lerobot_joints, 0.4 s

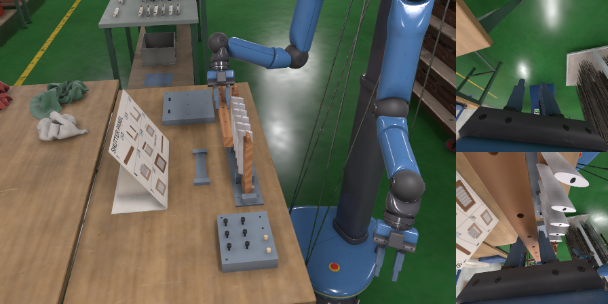R joints 9 2 111 35 -103 -68, 479 -149 275, 19 54 -82, -94 34 0, 28. L joints 54 2 90 7 -63 -13, 377 591 149, 37 33 -87, -68 73 -1, 30. Torso joints 845. Base. Camera 986 1000 982, -34 -74 -59, -90 43 -2
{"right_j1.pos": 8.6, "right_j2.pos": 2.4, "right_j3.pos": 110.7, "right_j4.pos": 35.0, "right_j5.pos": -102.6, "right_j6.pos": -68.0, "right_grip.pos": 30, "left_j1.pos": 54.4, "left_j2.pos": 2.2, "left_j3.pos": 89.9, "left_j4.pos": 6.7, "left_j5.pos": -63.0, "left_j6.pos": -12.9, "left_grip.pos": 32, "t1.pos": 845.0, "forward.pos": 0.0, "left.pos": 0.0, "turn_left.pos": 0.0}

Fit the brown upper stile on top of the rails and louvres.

{"right_j1.pos": 7.2, "right_j2.pos": -1.5, "right_j3.pos": 122.2, "right_j4.pos": 35.9, "right_j5.pos": -108.1, "right_j6.pos": -62.4, "right_grip.pos": 14, "left_j1.pos": 54.5, "left_j2.pos": 2.2, "left_j3.pos": 90.0, "left_j4.pos": 6.7, "left_j5.pos": -63.0, "left_j6.pos": -13.0, "left_grip.pos": 32, "t1.pos": 845.0, "forward.pos": -0.1, "left.pos": -0.1, "turn_left.pos": 0.0}
